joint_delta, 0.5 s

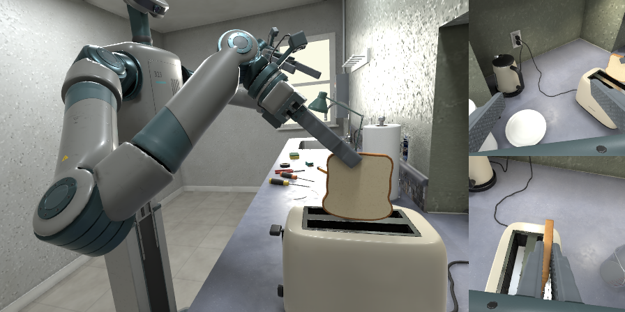R joints 37 44 -21 127 -144 98 39, 652 -332 1231, 71 -1 -71, 0 -100 0, 11. L joints 63 49 -33 141 63 -78 -132, 570 145 1418, 70 -55 -45, -56 -82 12, 128. Torso joints 927. Camera 597 -780 1336, -31 93 -20, 95 29 -9

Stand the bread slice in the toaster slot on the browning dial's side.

R407495478471428401495499
